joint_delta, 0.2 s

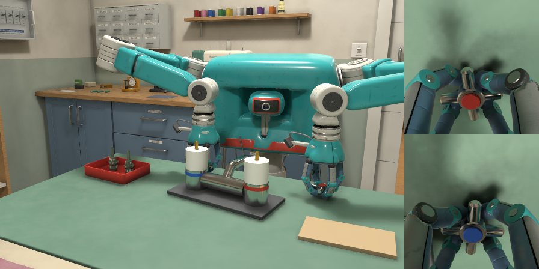R joints 100 47 -92 121 -85 71 147, 360 -112 17, -1 0 -100, -57 82 0, 15, tips 0 -14 121, 16 0 122, 0 14 121, -13 0 121. L joints 86 60 -81 116 -89 80 -78, 416 202 16, 0 1 -100, -88 -47 -1, 15, tips 0 14 121, 15 0 121, 0 -14 121, -14 0 121. Torso joints 340. Base. Camera 1262 230 338, -91 -35 -23, -36 93 0

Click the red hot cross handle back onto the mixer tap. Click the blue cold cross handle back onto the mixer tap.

R513509512503521511495485t500520486i469500477m500471479r527500480 L513508510504518512498485t500473480i464500470m500536471r535500471 B500500500
